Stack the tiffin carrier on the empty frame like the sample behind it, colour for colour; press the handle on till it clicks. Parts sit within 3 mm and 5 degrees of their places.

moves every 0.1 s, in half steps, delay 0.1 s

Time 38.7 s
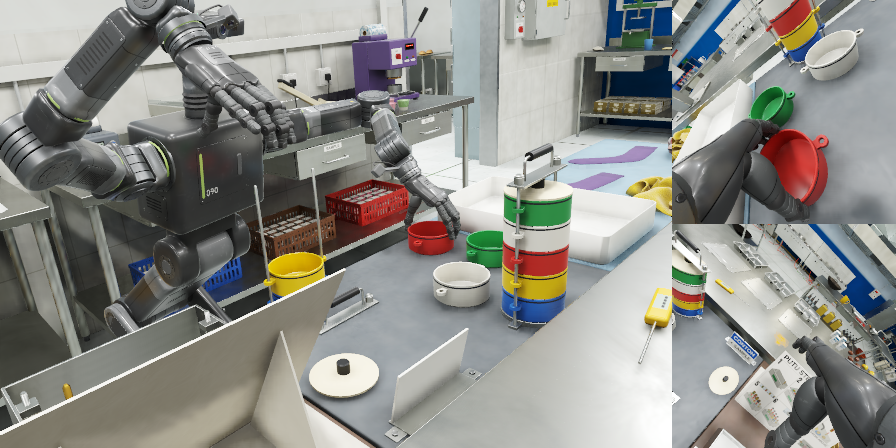C521 R464538432500600500579500439096t515464606i521630607m504630608r487630605l469624585e382537451 L546627560500600500419499559096t516513622i521391622m504392625r487395621l472400605e521563653

L500464500t499483503m501510501r501505501
L498434499t498483503m501510502e496478505
L496412499501500498500e496468505
L493394496e497462497
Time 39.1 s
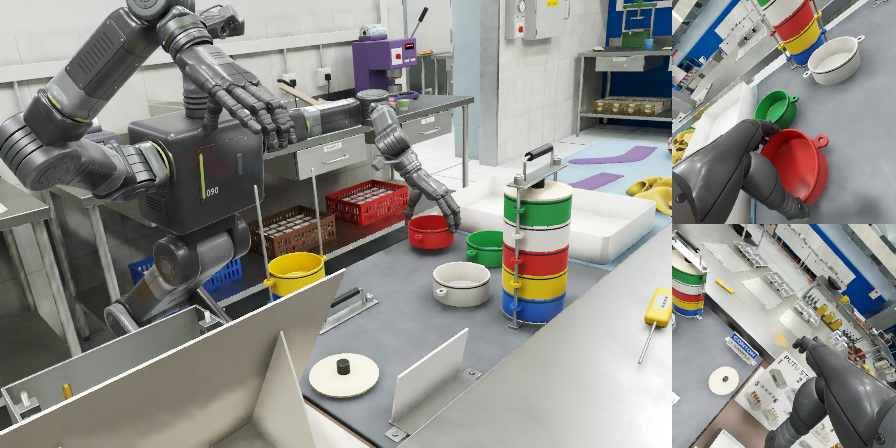C521 R464538432500600500579500439096t515464606i521630607m504630608r487630605l469624585e382537451 L546618560500600500419500559096t516513622i521391622m504392625r487396621l473401605e520559654

L490386493
L481382484500502500500
L472390480
L463390469500504500500t496484502m501511501
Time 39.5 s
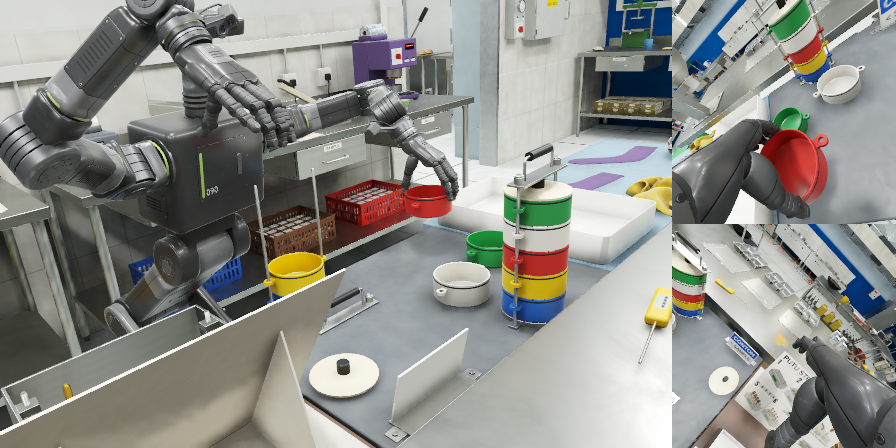C521 R464538432500600500579500439096t515464606i521630607m504630608r487630605l469624585e382537451 L544599559500600501419500559096t516513623i521390622m504391625r487396621l473401605e520554653

L456396465e504446462
L445404458500504500500
L439412452500504500500
L431420443500506500500
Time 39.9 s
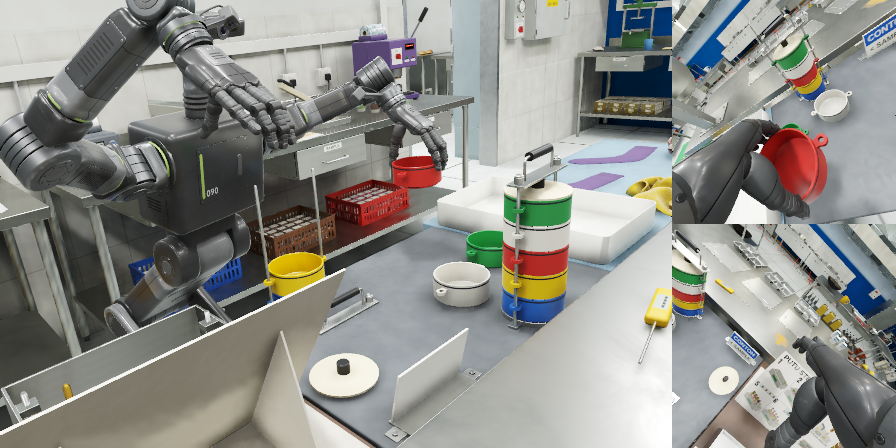C521 R464538432500600500579500439096t515464606i521630607m504630608r487630605l469624585e382537451 L536579552500600501421500561096t516512623i521390622m504391625r487395621l473401605e521544645

L427430440500506500500t496486502i499513504m501513502
L422440437500506500500e492440425
L418448436500504500500
L415452433500506500500
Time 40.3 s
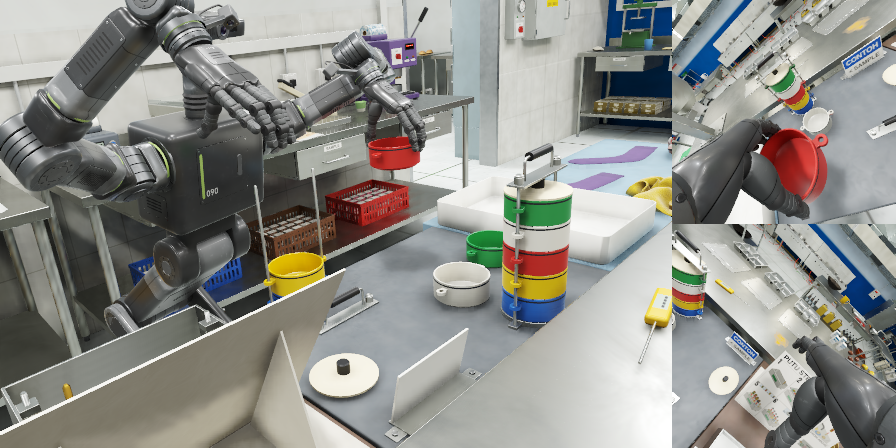C521 R464538432500600500579500439096t515464606i521630607m504630608r487630605l469624585e382537451 L520564538500600501423499564096t516512623i521390622m504391625r487395621l473401605e520530627

L415454433500506500500
L417456433500506500500e473452418
L417456433498506499500e466452420
L415456433498506501500e460456418
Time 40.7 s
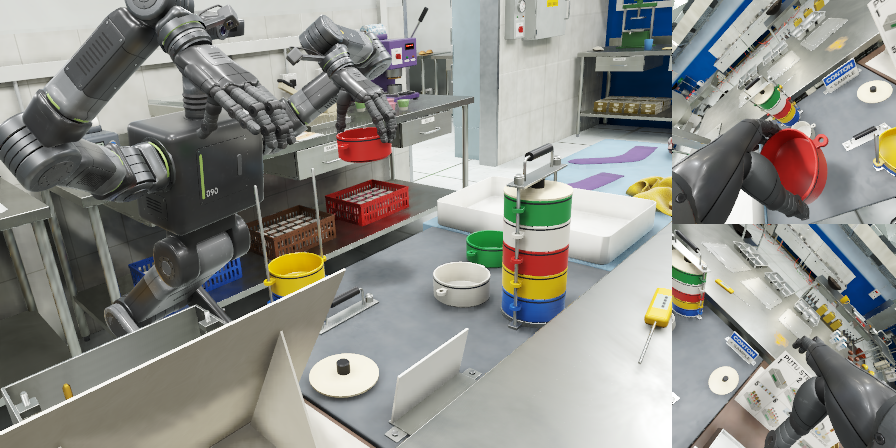C521 R464538432500600500579500439096t515464606i521630607m504630608r487630605l469624585e382537451 L503555524500600502426499567096t515512623i521390622m504391625r487395621l473401605e515520610

L415456433499506502500e455460417
L417456433500506500500t496486502r502507502e450464418
L417456433498506499500e445468420
L414456435498506499500e439470423
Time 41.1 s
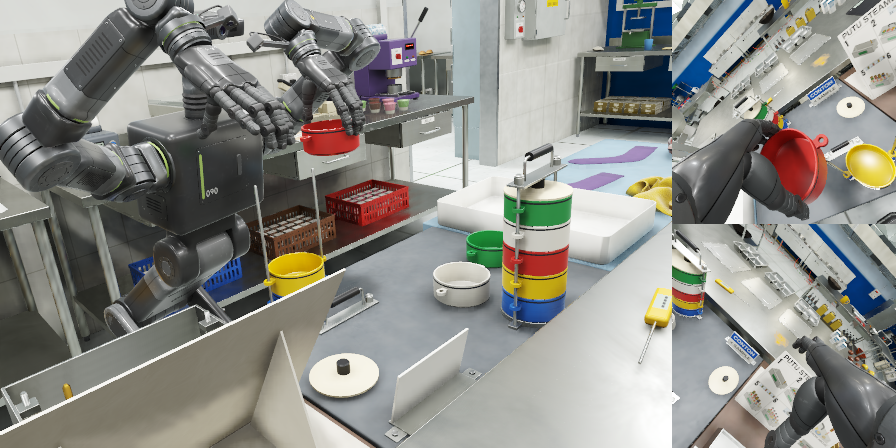C521 R464538432500600500579500439096t515464606i521630607m504630608r487630605l469624585e382537451 L487547510500600501429499570096t515512623i521390622m504391625r487395621l473401605e505512594

L418466436500506500500t496487502r501505501e437478427
L428498445500506500500e452492435
L444534455e471506448
L467554476498502501500e492514469
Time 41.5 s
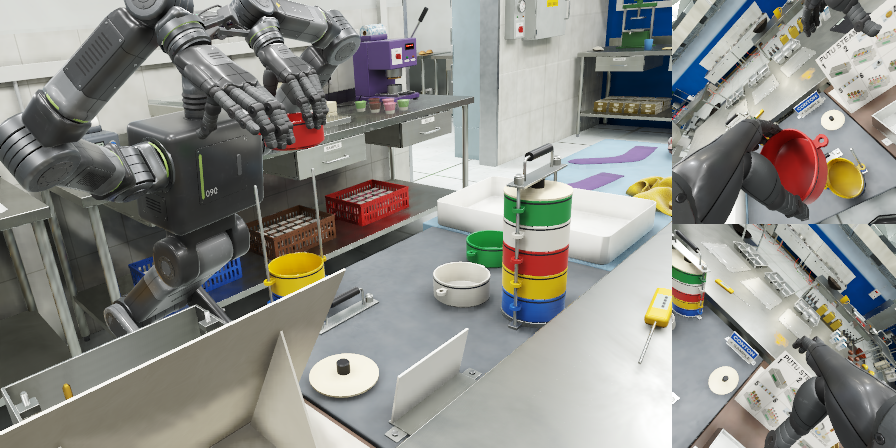C521 R464538432500600500579500439096t515464606i521630607m504630608r487630605l469624585e382537451 L472542498500600502431499573096t515513622i522390622m504391625r488395622l472401605e496509583

L488552492
L499532504
hold
L499498504
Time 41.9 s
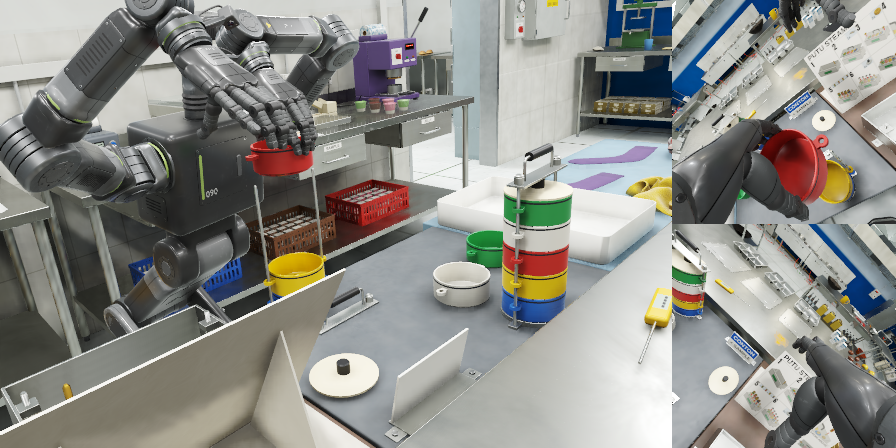C521 R464538432500600500579500439096t515464606i521630607m504630608r487630605l469624585e382537451 L469553494500600501432499573096t514513622i522391622m504391625r488395622l472401605e496512579

hold
hold
hold
L501498504t498487502
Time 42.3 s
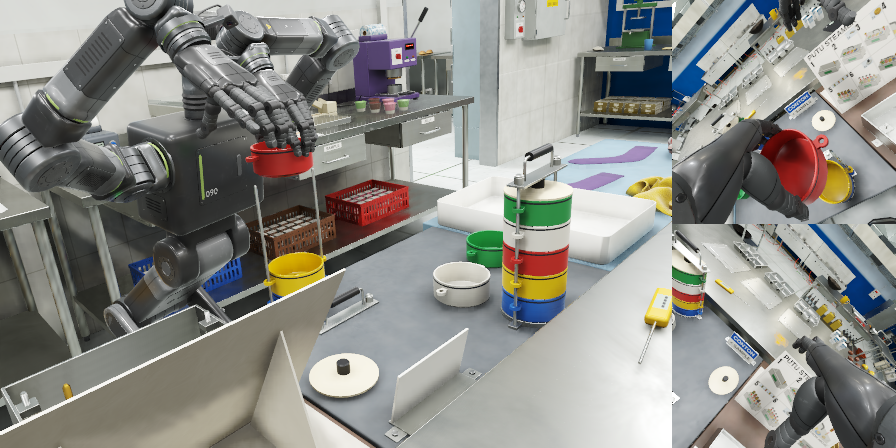C521 R464538432500600500579500439096t515464606i521630607m504630608r487630605l469624585e382537451 L468553494500600501432499573096t514513622i522391622m504391625r488395622l472400605e496512579

L500498506
L500498506
hold
hold
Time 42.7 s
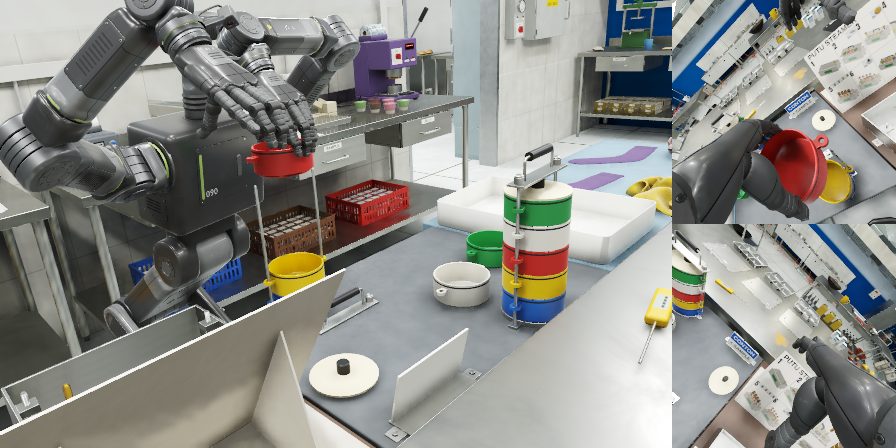C521 R464538432500600500579500439096t515464606i521630607m504630608r487630605l469624585e382537451 L468553495500600501432499573096t515513622i522391622m504391625r488395622l472400605e496512579

hold
L499516504
L499536504501500498500
L499546504
L497542503
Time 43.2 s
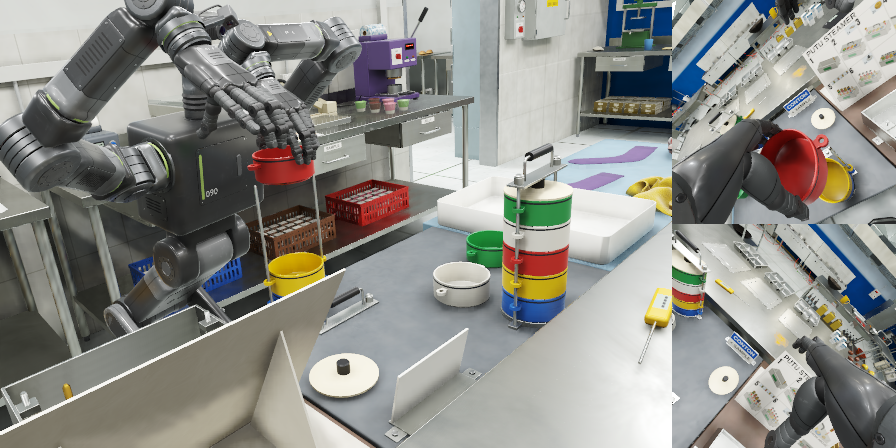C521 R464538432500600500579500439096t515464606i521630607m504630608r487630605l469624585e382537451 L468558495500600501432499573096t515513622i522391622m504391625r488395622l472400605e497513579

L499534504t499487503m500513502r501506501
L499524504
L499520504
L499516504t499485503i499509503m501510501
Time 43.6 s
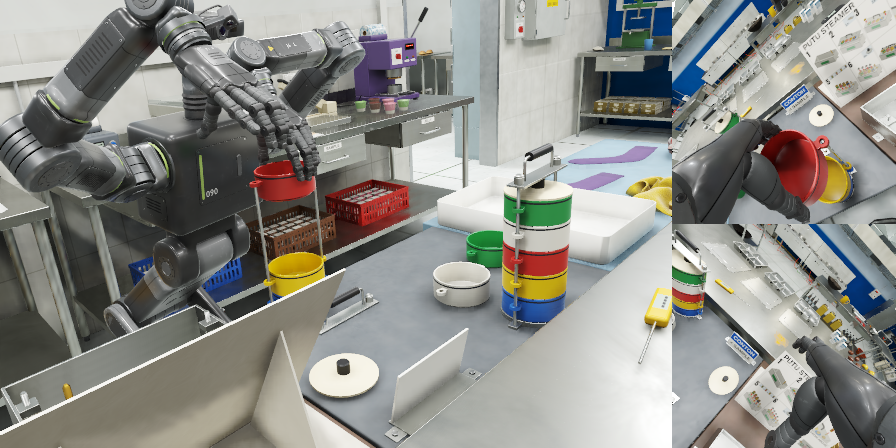C521 R464538432500600500579500439096t515464606i521630607m504630608r487630605l469624585e382537451 L468565495501600501432500573096t515515622i522392623m504393626r488397622l472400604e499516577

L499510504
hold
hold
hold
hold
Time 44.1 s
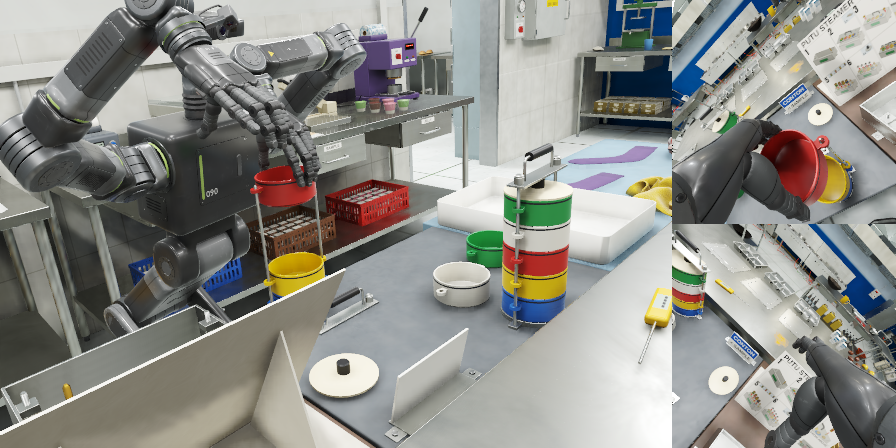C521 R464538432500600500579500439096t515464606i521630607m504630608r487630605l469624585e382537451 L468567495500600501432500574096t516514622i522391622m504392625r488396622l472399604e500517577

hold
L499496502
Le496496499
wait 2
L499498504
hold
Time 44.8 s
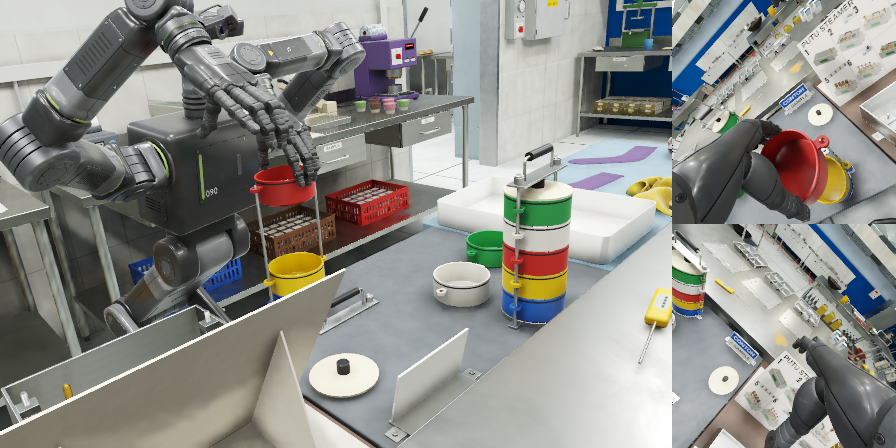C521 R464538432500600500579500439096t515464606i521630607m504630608r487630605l469624585e382537451 L468566495501600501432500573096t516514622i522391622m504392625r488396622l472399604e499516577

L499514504
L499544504
L499572504
L499586502499500502500e513530483
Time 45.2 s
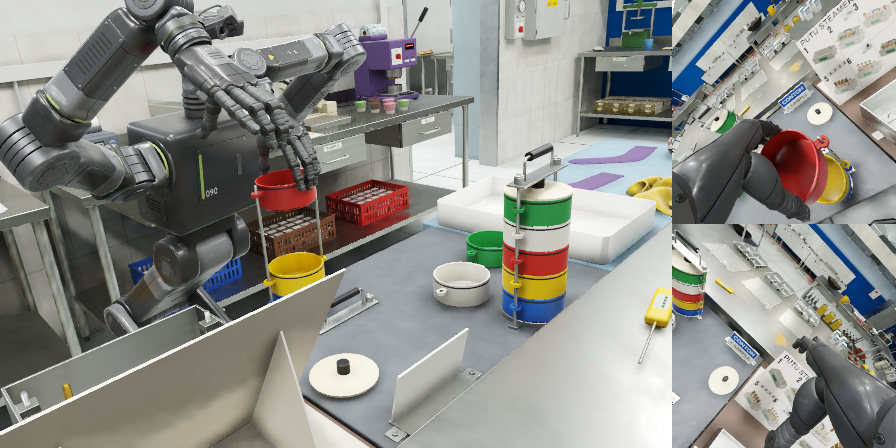C521 R464538432500600500579500439096t515464606i521630607m504630608r487630605l469624585e382537451 L468570495501600501432500573096t516514622i522391622m504392625r488396622l472399604e500517576

L501592502e512532480
L501594504499500502500e512536478
L499586504t497486503i498511503m501511502r501505501e510536478
L499572504
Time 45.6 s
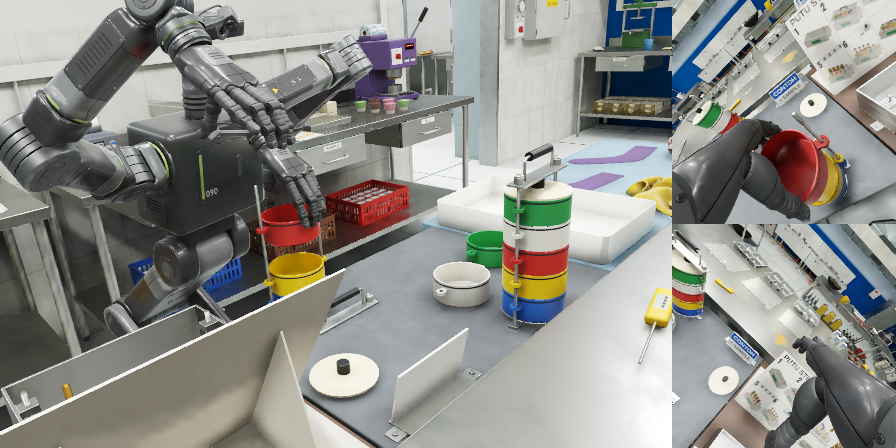C521 R464538432500600500579500439096t515464606i521630607m504630608r487630605l469624585e382537451 L468591495500600501432499574096t516514622i522391622m504392625r488396622l472399604e503526571

L499554504
L499536504
L499520504
hold
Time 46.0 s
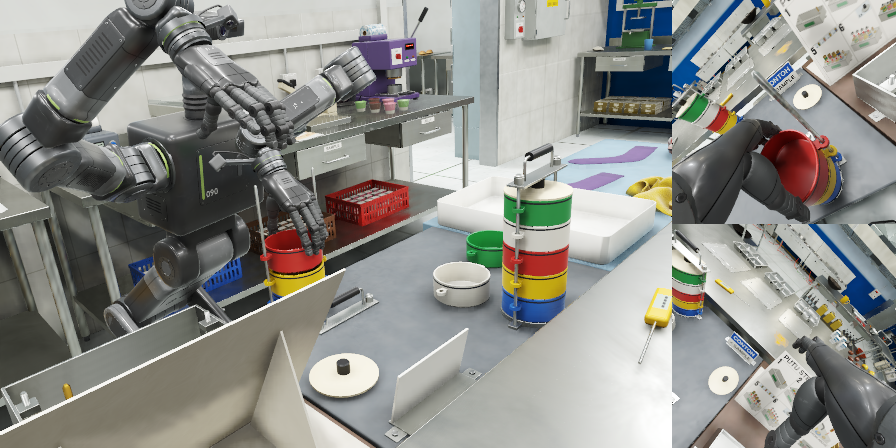C521 R464538432500600500579500439096t515464606i521630607m504630608r487630605l469624585e382537451 L468601495499600501432499574096t515515622i521392623m504393626r488397622l472399604e504529569

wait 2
Lt498488503i499507502m501508501r501504501
L499496502t499496501i500502501m500503501r500501500l500499500
L499494502t500501500i500499500m500499500r500499500
L499486502t500501500i500499499m500499499r500499500
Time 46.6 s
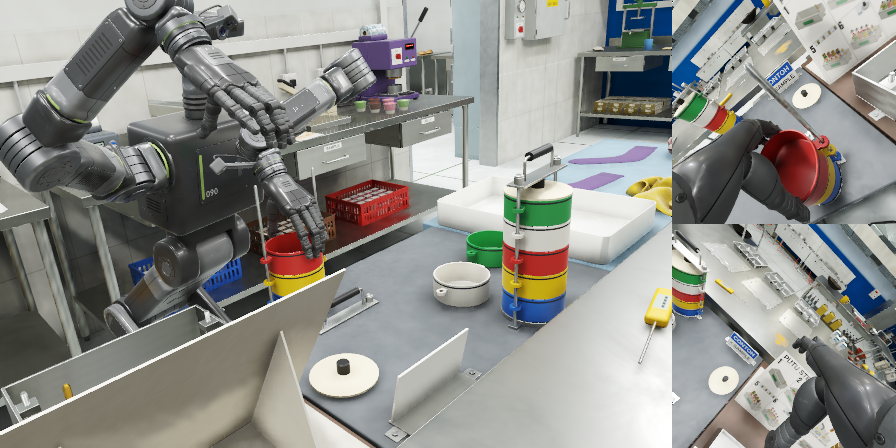C521 R464538432500600500579500439096t515464606i521630607m504630608r487630605l469624585e382537451 L468602495499600501432499574096t515516622i522391622m504392626r487396622l472399604e504530569

L501458504t500501500i500499499m500498499r500498500l500498499
L501428504t500501499i500498498m500498498r500497500l500498499e495468519
L503402503t500504498i500494496m500495496r500493497l500495497e491458526
L506390502t500510494i500489492m500490493r500491495l500489492e491456531
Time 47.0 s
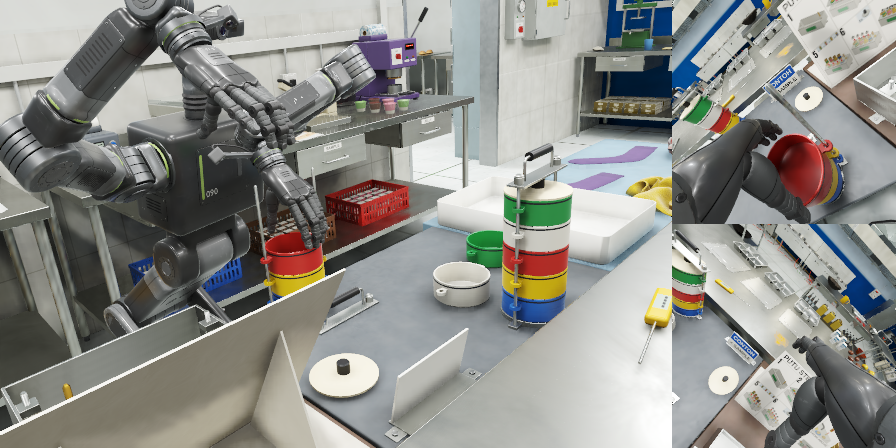C521 R464538432500600500579500439096t515464606i521630607m504630608r487630605l469624585e382537451 L468593495499600501432499574096t515517621i522389621m504390624r487393622l472397603e503524572

L516386502t499510494i500488492m500490493r500488492e493462531
L531388502t500505496i500493496m500494496e497466534
L551398502t500501498i499499499l500496496e505478535
L570412503i499502502l500496496e513488537
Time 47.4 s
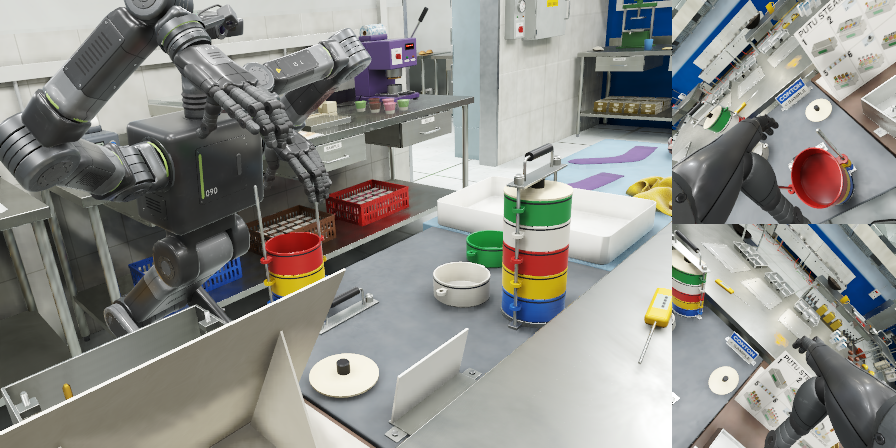C521 R464538432500600500579500439096t515464606i521630607m504630608r487630605l469624585e382537451 L471573495499600501432499574096t515527615i522377613m504380617r487381614l472388597e502519578

L588432504i500503503
L601454503i500502502
L611476504
L613494503
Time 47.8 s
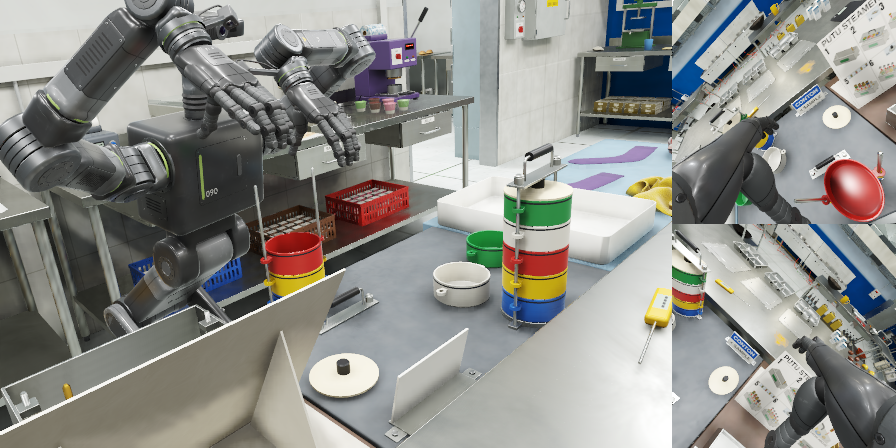C521 R464538432500600500579500439096t515464606i521630607m504630608r487630605l469624585e382537451 L491559495499600501432499574096t515526615i521380616m504380617r487380613l473387596e508520586

L613508503l499496497e531526523
L613516503499498498500
L611524504
L609534503
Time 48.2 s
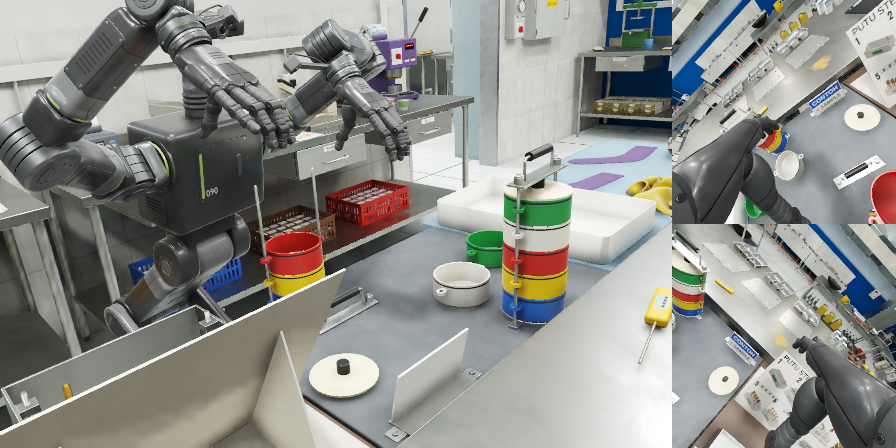C521 R464538432500600500579500439096t515464606i521630607m504630608r487630605l469624585e382537451 L511560495499600501432499573096t515526615i521381616m504380617r487380613l472385594e513524590

L605542504
L599552503
L591566502498498499500e521540508
L580576504e520544502
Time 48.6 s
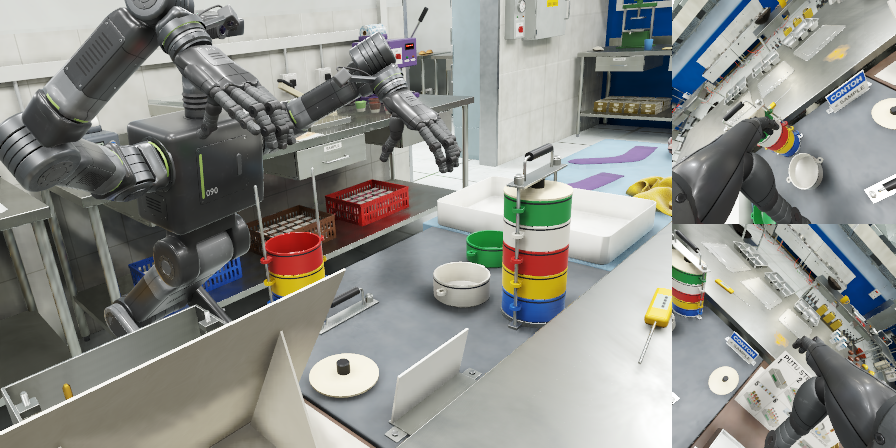C521 R464538432500600500579500439096t515464606i521630607m504630608r487630605l469624585e382537451 L532568495500600501432499573096t515526615i521381616m504380617r487380613l472384593e518532592

L567586504e520548502
L555594503
L541604503
L530608504
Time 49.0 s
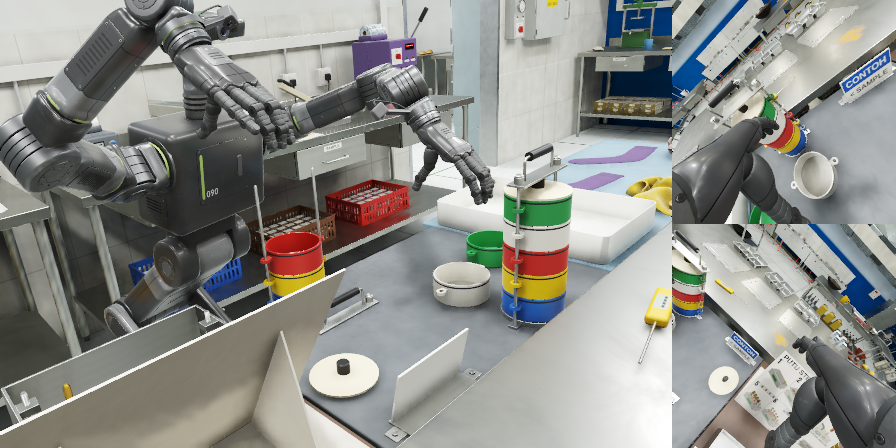C521 R464538432500600500579500439096t515464606i521630607m504630608r487630605l469624585e382537451 L546586495500600501431499573096t515526615i521381616m504380617r487380613l472384593e522542593

L517610505e512550495
L510608503
L501592502
L499574502
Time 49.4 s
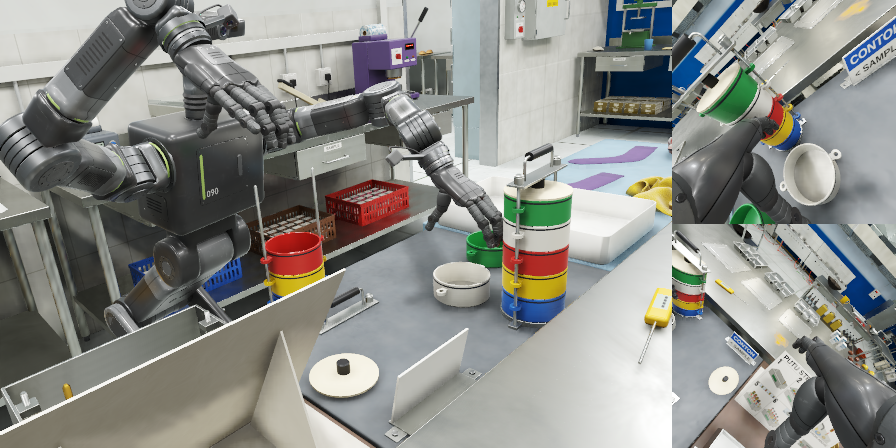C521 R464538432500600500579500439096t515464606i521630607m504630608r487630605l469624585e382537451 L551610496500600500431500573096t515526615i521381616m504380617r487380613l472384593e525555592

L499540502
L499514502
hold
hold
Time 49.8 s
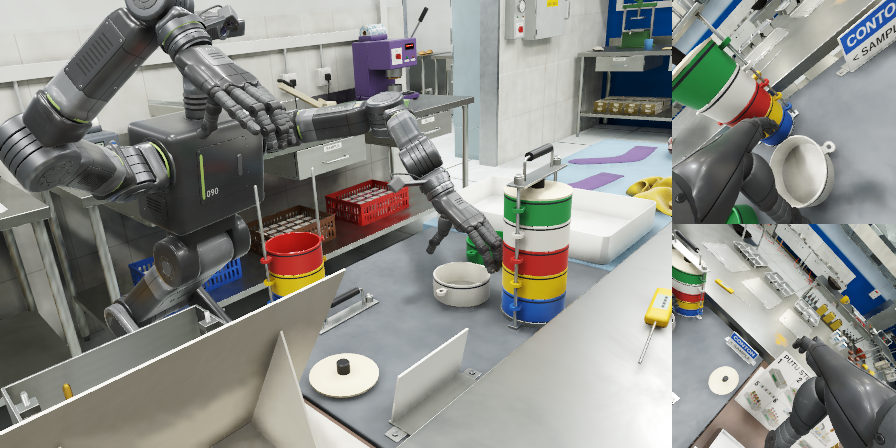C521 R464538432500600500579500439096t515464606i521630607m504630608r487630605l469624585e382537451 L551618496500600500431500573096t515526615i521381616m504380617r487380613l472384593e526558592

hold
L497516503
L497532503
L497542503
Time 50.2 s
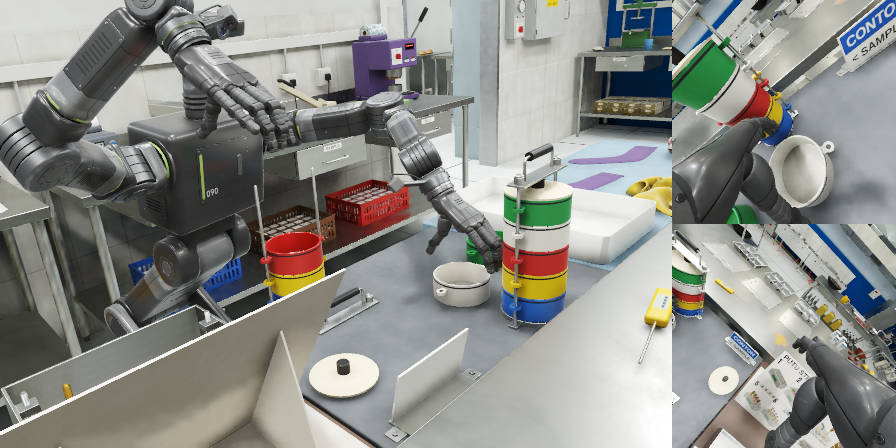C521 R464538432500600500579500439096t515464606i521630607m504630608r487630605l469624585e382537451 L551620496500600500431500573096t515526615i521381616m504380617r487380613l472384593e526559592

L499534502e499516496
L499522504e499506496
hold
hold
